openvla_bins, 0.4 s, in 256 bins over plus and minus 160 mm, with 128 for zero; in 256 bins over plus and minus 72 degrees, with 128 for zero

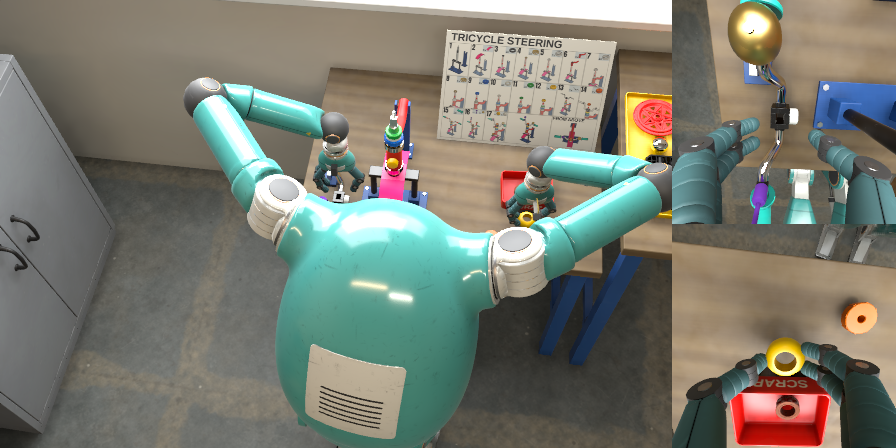R 480 -17 1922, 7 52 85, -100 2 7, 34, tips 0 -26 145, 12 26 147, -12 25 146. L 9 -98 1962, 6 52 85, 98 11 -14, 53, tips 0 36 146, 12 -35 147, -12 -34 147. Base. Camera 1704, -7 -52 -85

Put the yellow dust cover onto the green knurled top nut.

112 85 66 128 128 128 40 128 128 128 128 129 128 128 130 129 128 128 128 128 128 128 108 128 128 128 128 128 128 128 128 128 128 128 128
